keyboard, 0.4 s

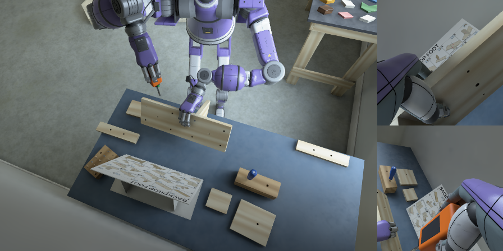R -168 673 513, 0 100 0, 31 0 -95, 34, tips 1 21 122, 19 68 125, 6 73 126, -13 73 121. L -96 1013 478, -17 85 -51, 49 52 70, 12, tips 14 -32 125, 20 -61 125, 5 -59 125, -12 -56 121. Base. Camera 1194, -7 91 41, 100 8 0

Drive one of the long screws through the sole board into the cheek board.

R> x15 L> a5 f35 s12 i20 q1 l8 x12 thumb 2 0 0
